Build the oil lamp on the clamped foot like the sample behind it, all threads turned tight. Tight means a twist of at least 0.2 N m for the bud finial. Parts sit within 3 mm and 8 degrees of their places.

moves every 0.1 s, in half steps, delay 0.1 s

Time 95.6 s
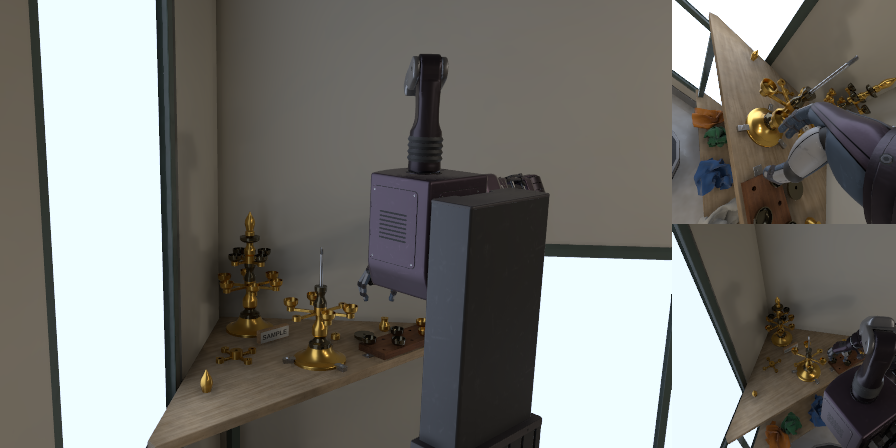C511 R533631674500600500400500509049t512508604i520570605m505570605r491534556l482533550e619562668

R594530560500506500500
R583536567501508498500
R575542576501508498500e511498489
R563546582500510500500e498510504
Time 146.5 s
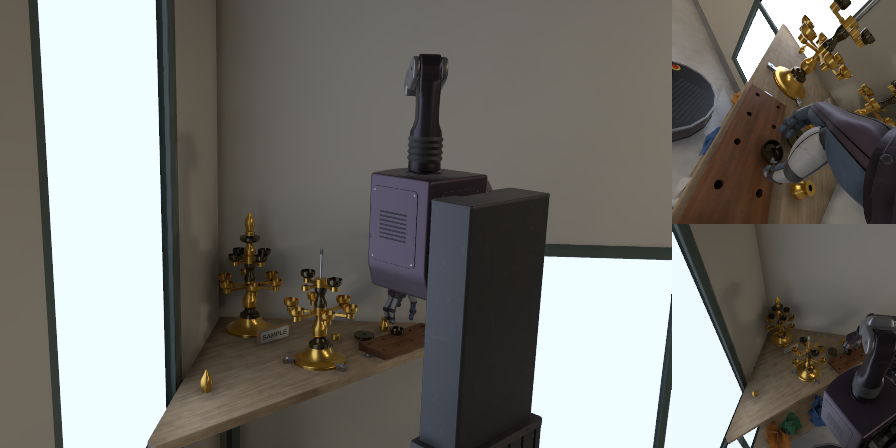C511 R546662714500600500412500453049t512508604i520570605m505570606r492534555l482533550e594580681

R490536502t500506500i500494500m500494500
R496520498t500512500i500488500m500488500
R499508497t500512500i500488500m500487500
Rt500509500i500494500m500494500
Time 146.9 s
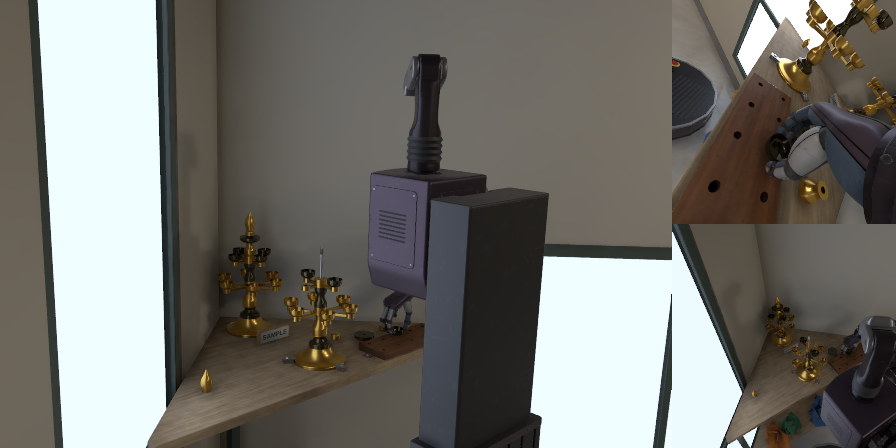C511 R545666714500600500412500453032t512516605i520561606m505561606r492534555l482533550e591583681

Rt501502499i499498499m500498498
Rt501509498i499495499m500495498r500500499l500500499
Rt502516496i499492498m500492497r500500497l500500498
Rt502517496i499491498m500491497l501500498
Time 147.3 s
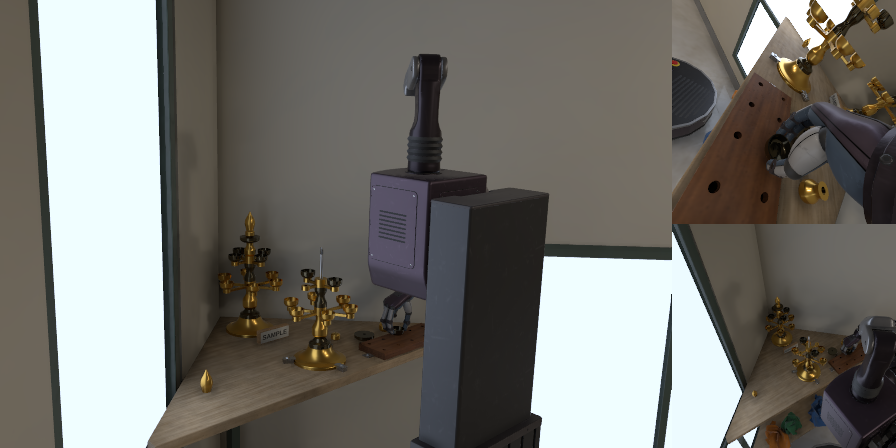C511 R545666714500600500412500453031t512517604i520561605m505561605r492534554l482533549e591583681

Rt501518496i499489498m500490497l501501498
Rr500500498l501501498
R499484497r500500498
R499456497r500500498l500500498e518468503
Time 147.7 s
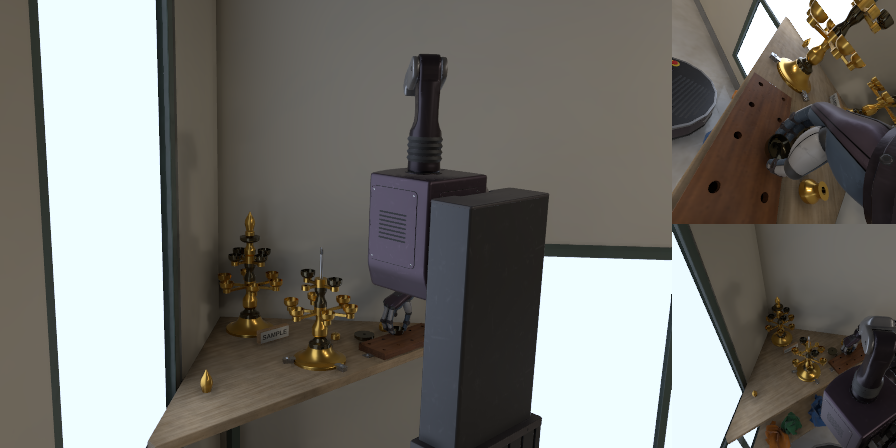C511 R545665714500600500412500453030t512517604i521560606m505560605r492534551l483534546e591583681

R499424497500502500500
R499400497r500500498l500500498
R494390489500502500500
R483388478500504500500
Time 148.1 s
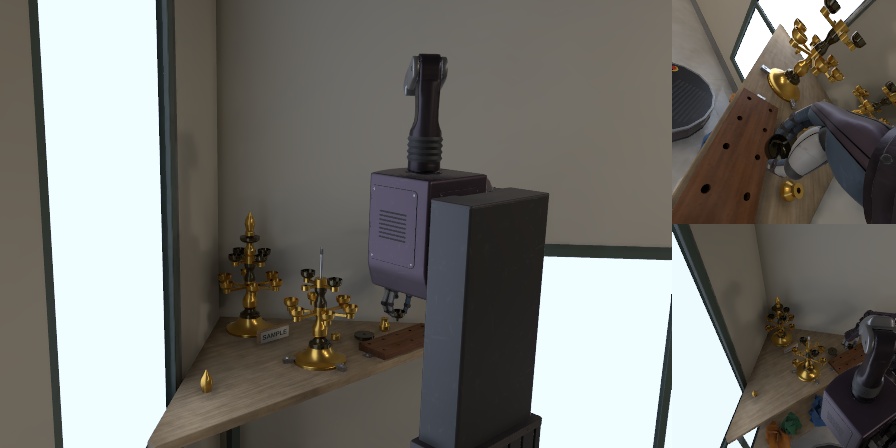C511 R544645713500600501411501454030t512517604i521560606m505560605r492534549l482534544e599573681

R468398461500504500500t502519495r500501498l500501499
R451412445500504500500
R439428432500504500500
R434438423500504500500
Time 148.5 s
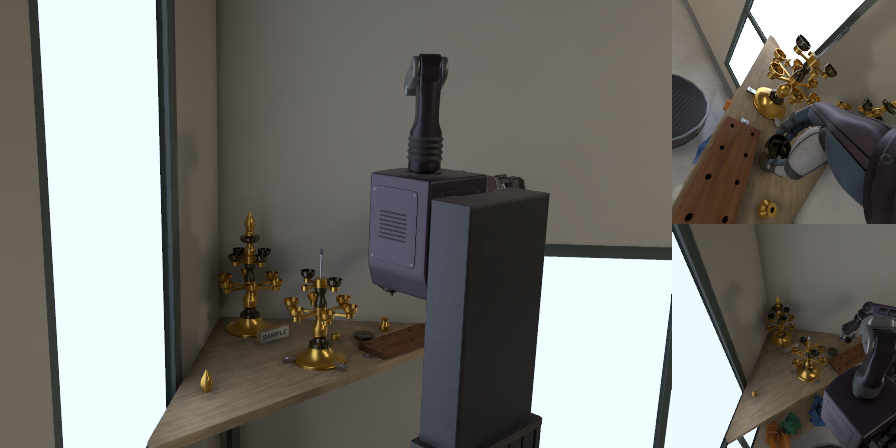C511 R535629702501600501410501457030t512517604i521560606m505560605r492535547l482535543e605566678

R431442420498504499500
R431444420497504501500e490482509
R431444422497504501500e485482511
R431444420500506500500
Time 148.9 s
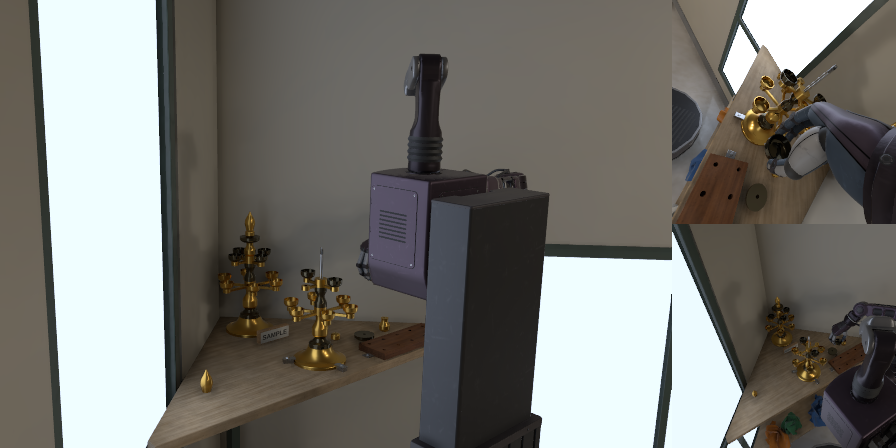C511 R521618687501600501409501459030t512517604i521560606m505560605r492535547l482535543e604563679

R431444420r499501499
R431444420500504500500i498490497
R430446423497506501500
R425448424497508501500t503518496
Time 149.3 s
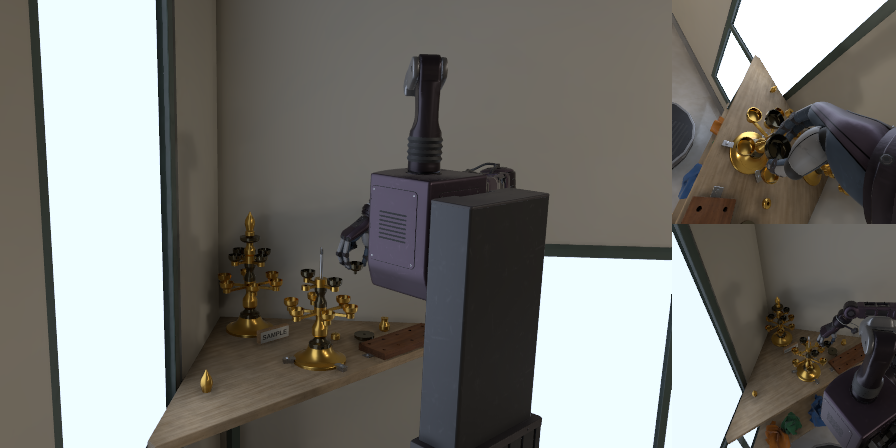C511 R510608674501600501408501462030t512517604i521560605m505560605r491536547l482535543e596560684

R414460441500510500500
R400480465500516500500
R395508491500520500500
R408536508499520502500e415506512
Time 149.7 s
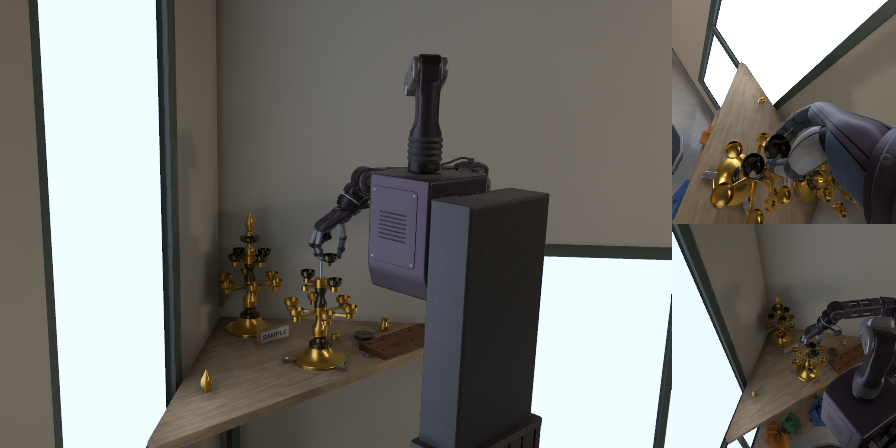C511 R492604666501600501404501471030t513517604i520560605m505559605r491536547l482535543e577559689

R434554512499516502500
R466556508
R490546502
hold
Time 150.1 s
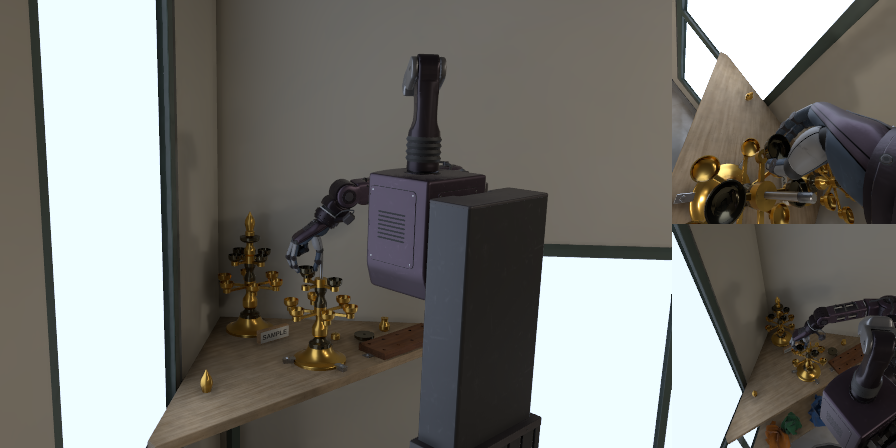C511 R483614668501600500403501478030t513517604i520560605m505559605r491536547l482535543e569562689

hold
R499500497t501519495m500492498
hold
hold
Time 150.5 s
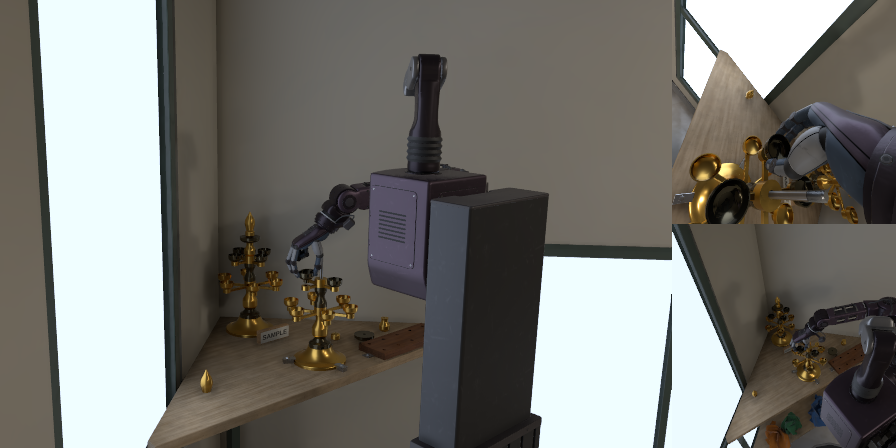C511 R483615668500600500403500478030t513517604i520560605m505560606r491536547l482535543e569563689

R499506497
R498510499
R498512499
R499510497
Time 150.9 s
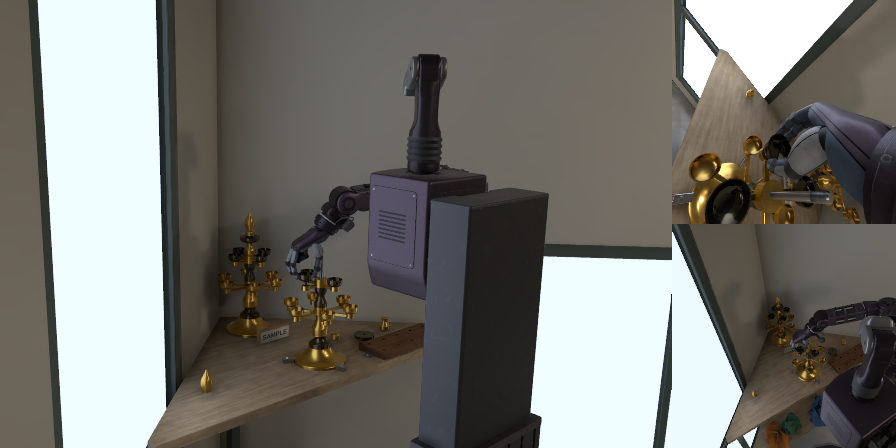C511 R482616668500600500403500478030t513517604i520560605m505560606r491536547l482535543e569564689

R499506497
hold
R499500497
hold
hold
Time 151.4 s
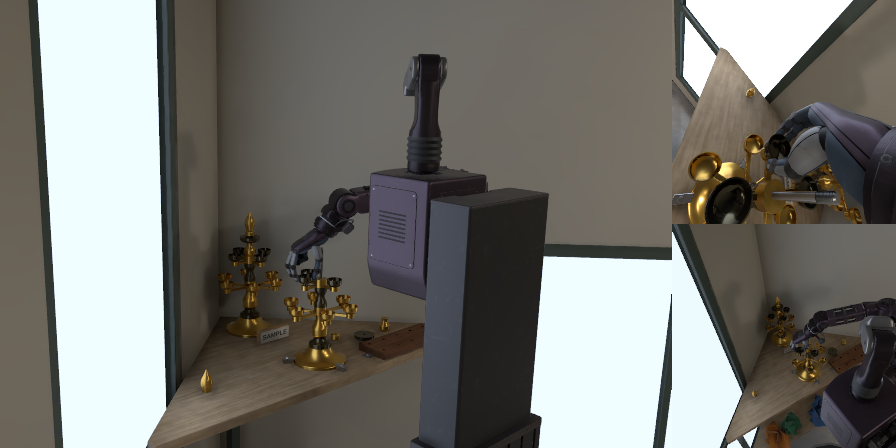C511 R482617668500600500403500478030t513517604i520560605m505560606r491536547l482535543e569564689

R499504497
R499508497t500514497i499493499m500493498
Rt500505499i500498499m500498499
R499504497t500499500i500501500m500501500
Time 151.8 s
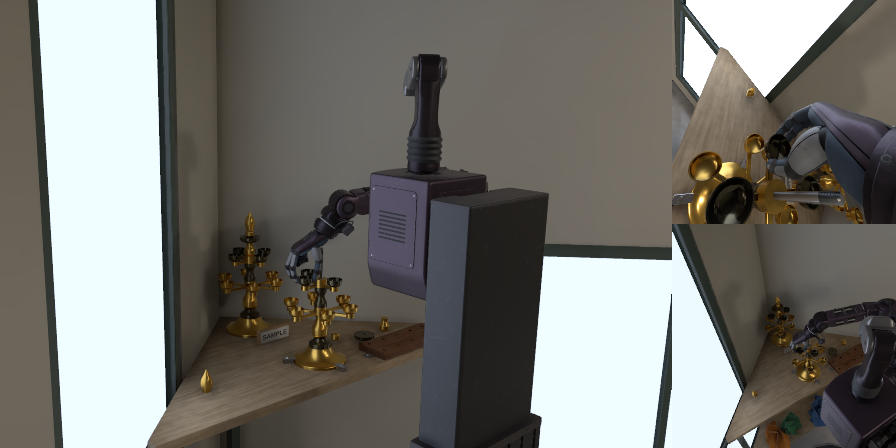C511 R482618668500600500403500478031t512517604i521560605m505560606r491536547l482535543e568565689

Rt500497500i500503500m500503500
Rt500495500i500505500m500505500
Rt500491500i499510500m500510500r500499503l500498502
Rt500494500i499507500m500508500l500499502
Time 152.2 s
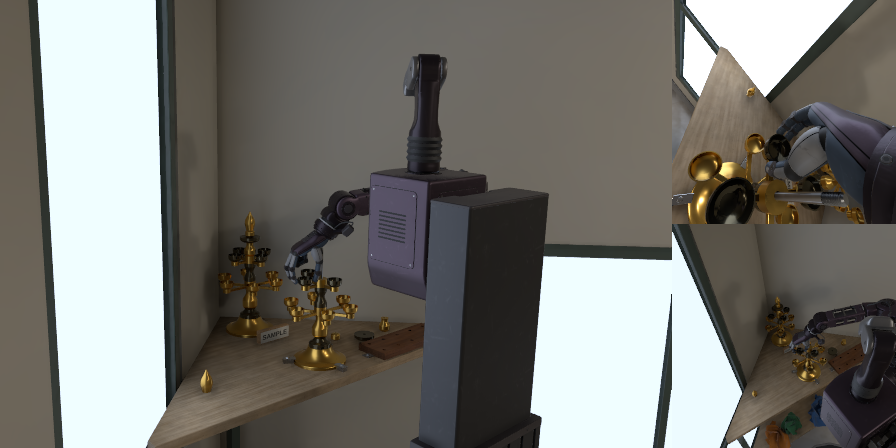C511 R482619668500600500403500478043t512511604i521566605m505566606r491536547l482535543e568565689

Rt500497500m500504500r500499506l500498505
Rr500499503
R501484498l501500502
R501456498r500500502l501500501
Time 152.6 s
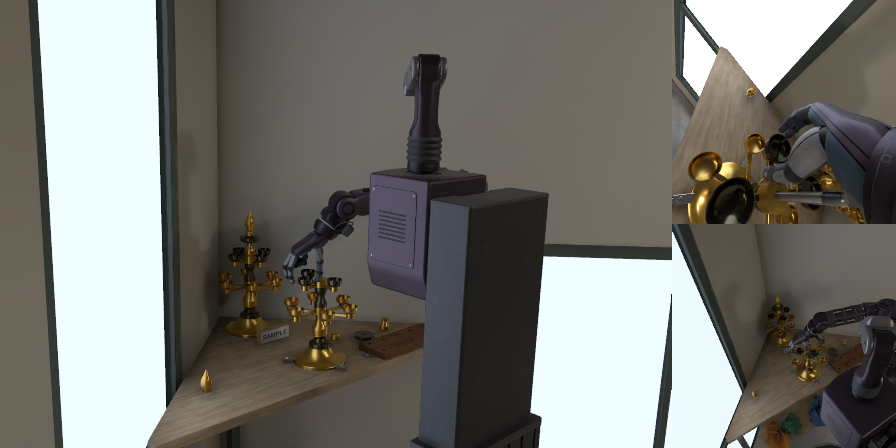C511 R482618668500600500403500478050t512508604i520570605m505570606r491534552l482533548e569565689

R500424496500502500500l501500501
R500402496500504500500
R503394499500504500500r500500502l500500502
R508400508500504500500
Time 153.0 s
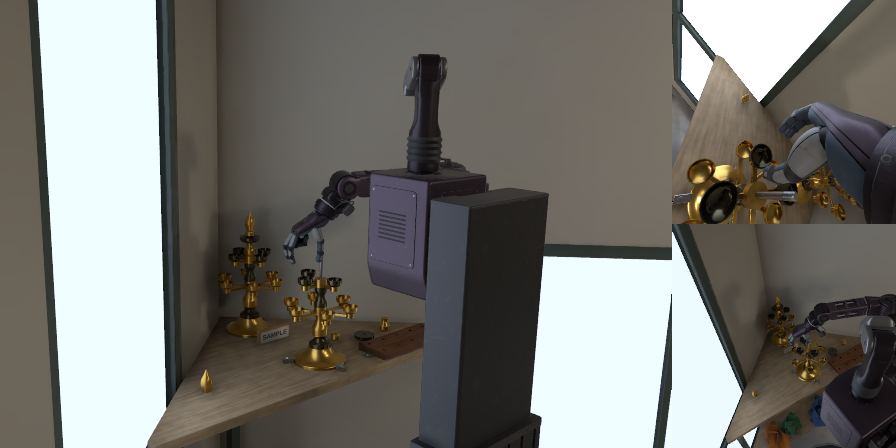C511 R483601668500600500402500480050t512508604i520570605m505570606r491534554l482533549e570557689

R522428524500506500500l500500501
R541472547500508500500e548486494
R556514564500508500500
R563542572500506500500
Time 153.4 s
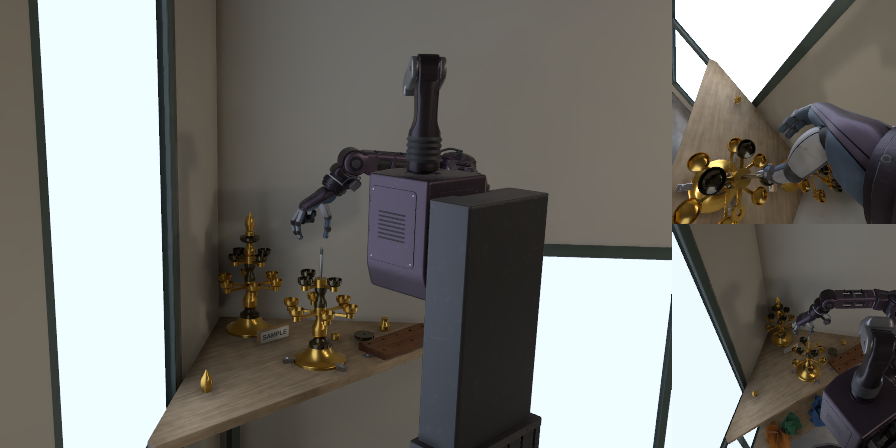C511 R490593677500600500401500484050t512508604i520570605m505570606r491534555l482533550e578554688

R563556572501506498500
R563562572501506498500
R565562568500506500500
R571562564
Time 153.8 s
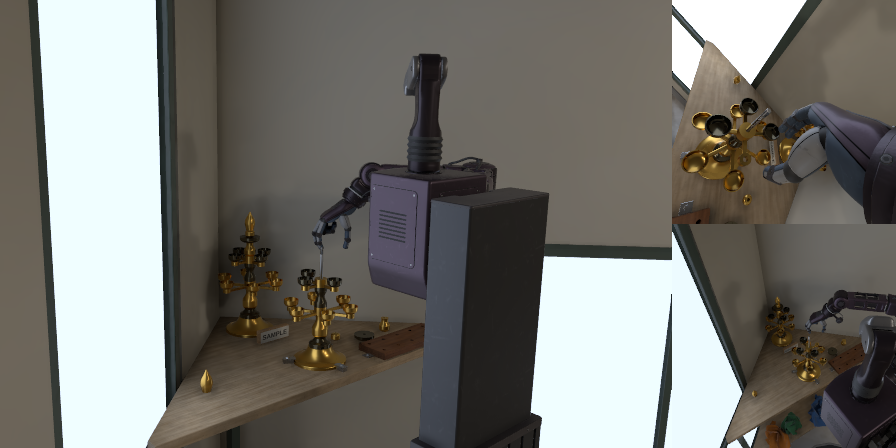C511 R504607693500600500401500488050t512508604i520570605m505570606r491534555l482533550e590560686

R575562559502504501500
R579562554503506499500
R582562547501506498500
R586562542
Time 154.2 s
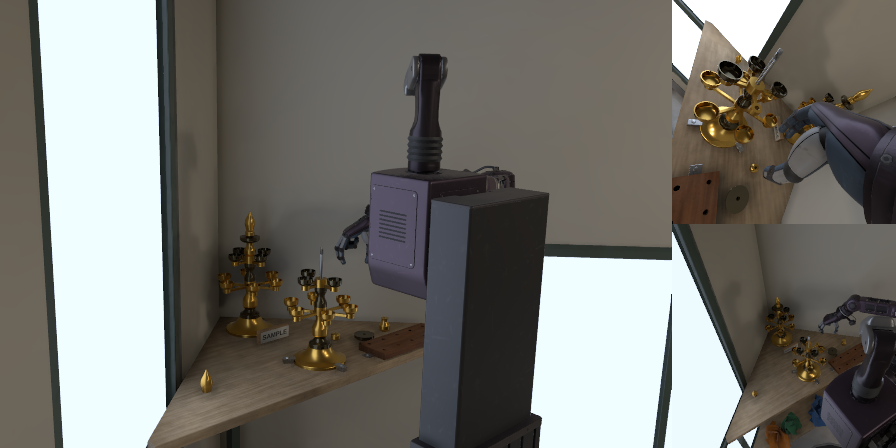C511 R520619704500600500400500492050t512508604i520570605m505570606r491534555l482533550e601564681

R589562537500504500500
R591560531
R593560526500504500500
R596560524500504500500
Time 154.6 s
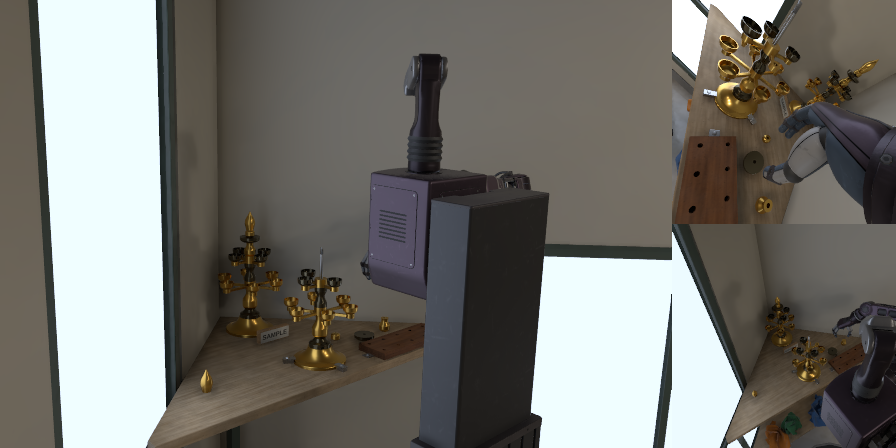C511 R536630710500600500400500494050t512508604i520570605m505570606r491534555l482533550e609565676

R597560523
R597562523503504499500
R595562522
R594560524500504500500
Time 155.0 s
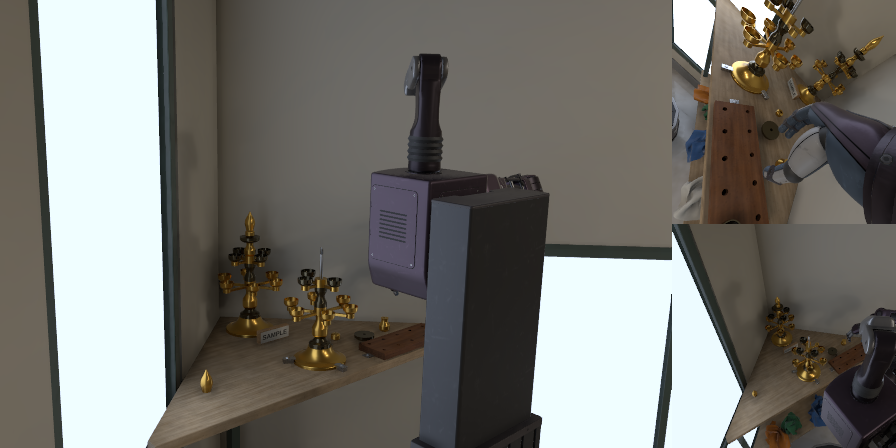C511 R558643715500600500400500496050t512508604i520570605m505570606r491534555l482533550e614566673

R592558523
R588556523500502500500
R571550516503504499500
R549540512503510499500
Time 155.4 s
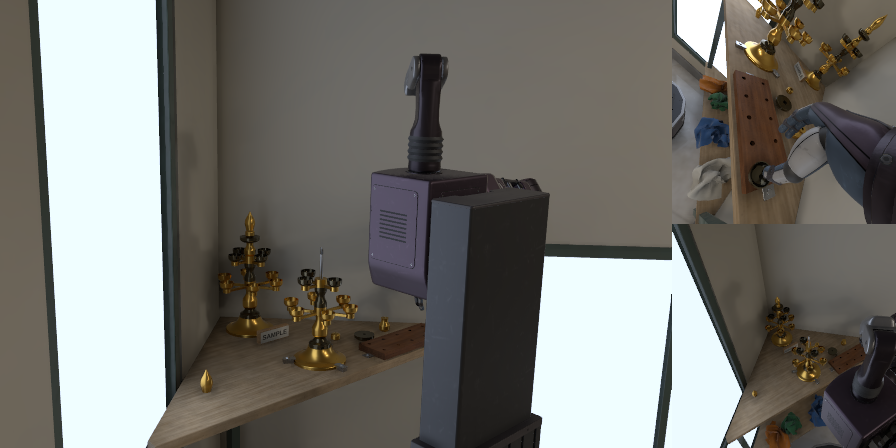C511 R572653719500600500400500498050t512508604i520570605m505570606r491534555l482533550e613569673

R528526505501512498500
R512512503
hold
hold
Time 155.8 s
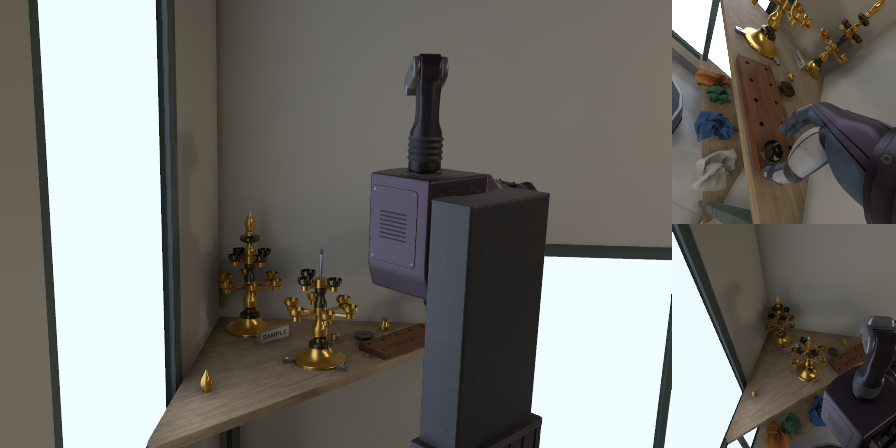C511 R576657720500600500400500504050t512508604i520570605m505570606r491534555l482533550e613571673

hold
hold
hold
R496498498
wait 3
R490522504
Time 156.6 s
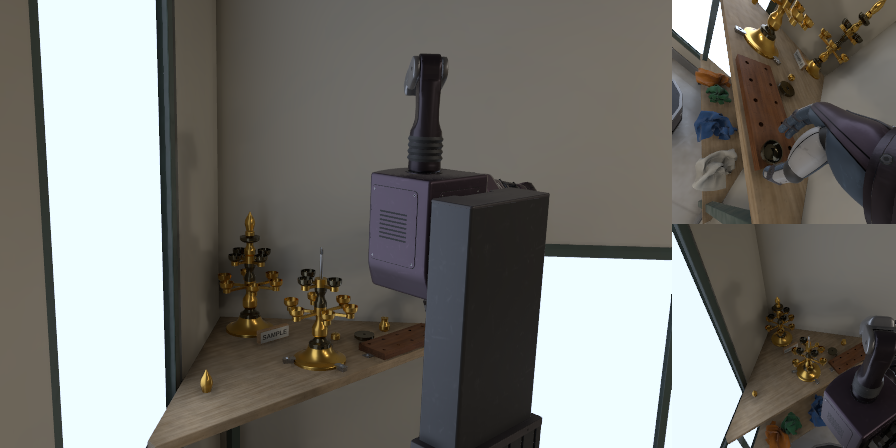C511 R576657720500600500400500504050t512508604i520570605m505570606r491534555l482533550e613571673

R483542510
R483548510
R491538507t500506500i500494500m500494499e477542503
R497522503t500512500i500488500m500488499e487530499
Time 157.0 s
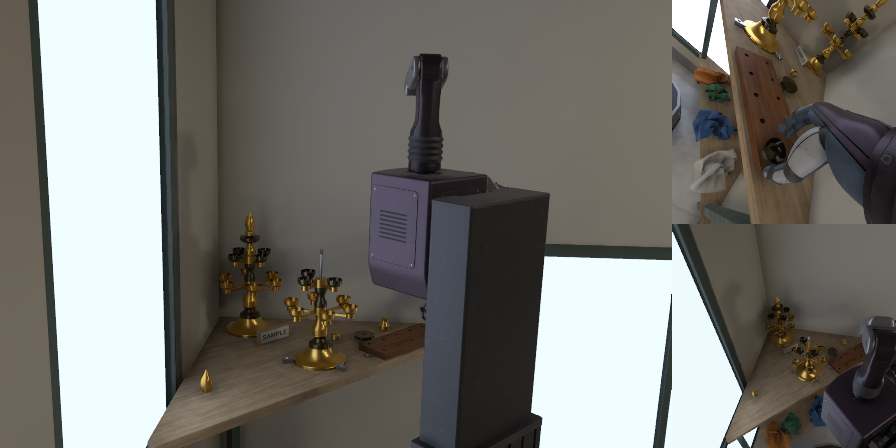C511 R573665722500600500400500503047t512509604i520569605m505569606r491534555l482533550e607578675

R501510498t500512500i500488500m500488500e498518495
Rt500505500i500498500m500498500
Rt501504499i500499499m500500499l500500499
Rt502512498i499496499m500496498r500500498l501500498
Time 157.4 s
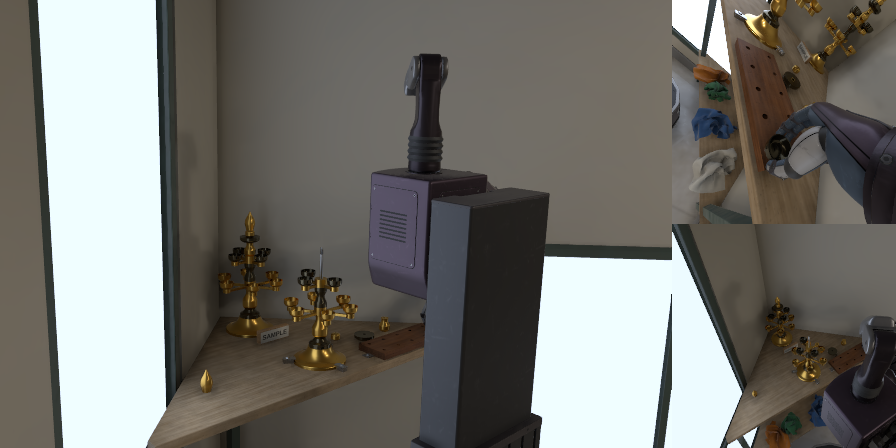C511 R574666722500600500400500504033t512516605i520562605m505562605r491534555l482533550e607580674

Rt502516496i499491498m500492497
Rr500500498l501500498
Rt501517496i499489498m500490498r500500498l501500498
Rr500500498
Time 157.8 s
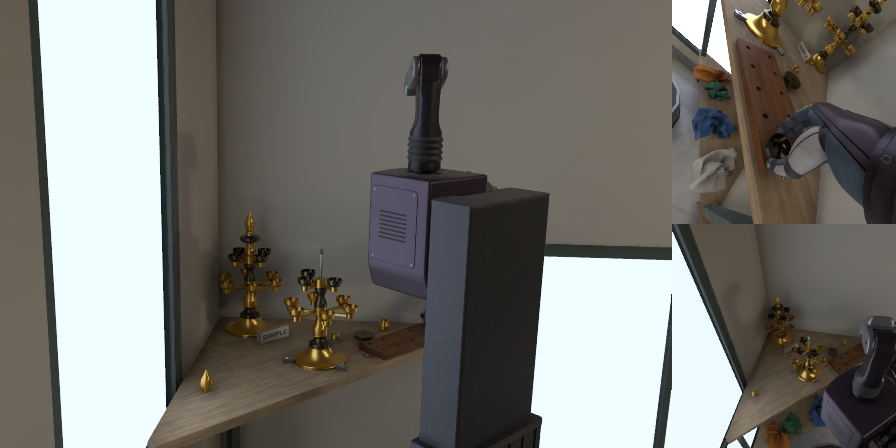C511 R574666722500600500400500504030t513518604i520561605m506561605r491534553l483533548e607580674

R499482497r500500498l500500498
R499456497500502500500r500500498l500500498
R486434492502506501500
R464426483502508501500r500500498l500500498
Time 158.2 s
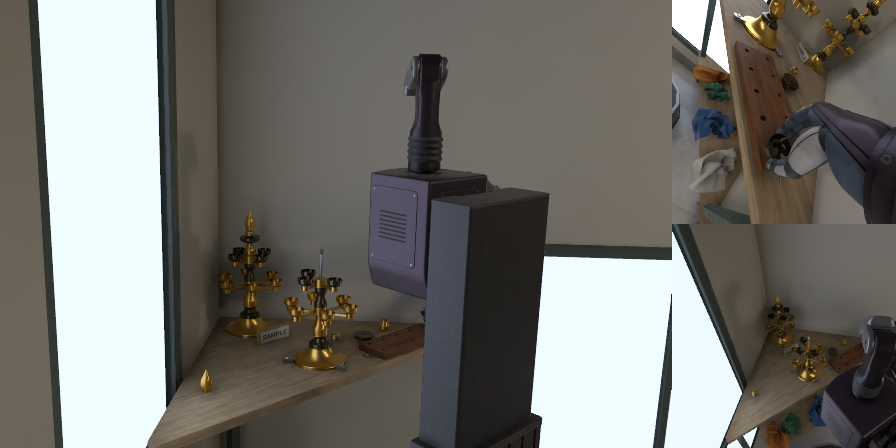C511 R574661722500600500400500505030t513518604i520560605m506560605r492534551l482533546e611574673

R438428472500506500500
R417434466
R403438462500502500500r500501498l500501499
R399440461
